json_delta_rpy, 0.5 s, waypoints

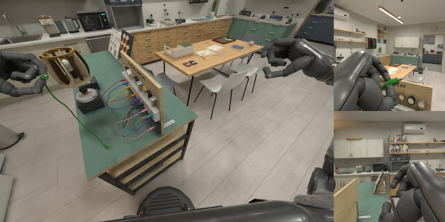R 384 -329 452, 39 79 -48, 78 0 62, 16, tips 17 25 107, 17 68 108, 7 43 74, -10 40 66, -21 39 60. L 353 266 452, 24 -84 -49, -78 14 -62, 1, tips 18 -35 106, 19 -57 107, 7 -45 63, -10 -44 56, -22 -42 50. Base. Head -6 47. Camera 70 -8 605, 68 -7 -73, -10 -100 0

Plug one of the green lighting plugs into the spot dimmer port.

{"right": {"position": {"x": 0.1, "y": 0.4, "z": 0.1}, "rotation": {"roll": -0.1, "pitch": 0.1, "yaw": 0.0}, "grip": 0.17, "index": {"index_x": 0.3, "index_y": 0.6, "index_z": -0.2}, "middle": {"middle_x": 0.0, "middle_y": 0.0, "middle_z": 0.1}, "ring": {"ring_x": -0.1, "ring_y": -0.1, "ring_z": 0.0}, "little": {"little_x": -0.3, "little_y": -0.3, "little_z": -1.4}}, "left": {"position": {"x": -1.8, "y": -17.9, "z": 0.0}, "rotation": {"roll": 0.0, "pitch": 0.0, "yaw": 0.5}, "grip": 0.00, "thumb": {"thumb_x": 0.5, "thumb_y": -11.3, "thumb_z": -5.1}, "index": {"index_x": 2.0, "index_y": 10.2, "index_z": -6.0}, "middle": {"middle_x": 0.0, "middle_y": -0.5, "middle_z": -0.8}, "ring": {"ring_x": -0.1, "ring_y": -0.1, "ring_z": 0.1}, "little": {"little_x": 0.6, "little_y": 0.9, "little_z": 0.2}}, "base": {"forward": 0.2, "left": 0.3, "turn_left": 0.0}, "head": {"pan": 0.5, "tilt": 0.0}}
